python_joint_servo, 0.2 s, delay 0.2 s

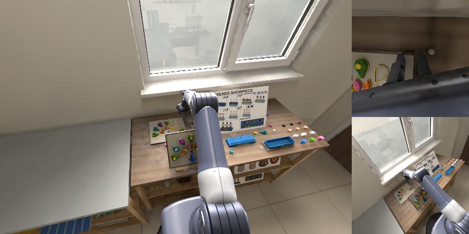R joints 6 74 42 13 46 -33, 766 -41 65, 34 13 -93, 33 -94 0, 22. Torso joints 497. Base. Camera 22 139 785, 69 -12 -71, -17 -98 0
arm.servo_j([0.110, 1.284, 0.728, 0.229, 0.802, -0.582])
arm.gripper.move(0.022)
torso.move(0.497)
base.move(0.000, 0.000, 0.000)

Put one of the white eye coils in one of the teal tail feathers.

arm.servo_j([0.163, 1.368, 0.585, 0.198, 0.877, -0.557])
